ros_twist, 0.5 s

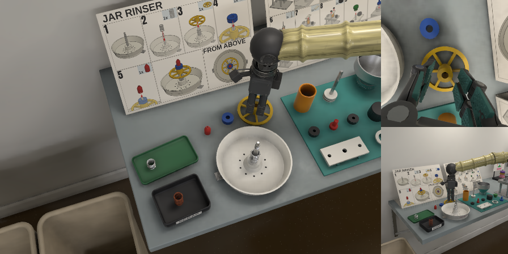R 831 -118 50, 0 0 -100, 64 -77 0, 46. Camera 416 369 975, 43 -27 -86, -57 -82 -3

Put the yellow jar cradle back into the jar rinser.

twist: {linear: {x: 0.001, y: 0.000, z: -0.036}, angular: {x: 0.00, y: 0.00, z: 0.00}}
gripper: {position: 0.046}
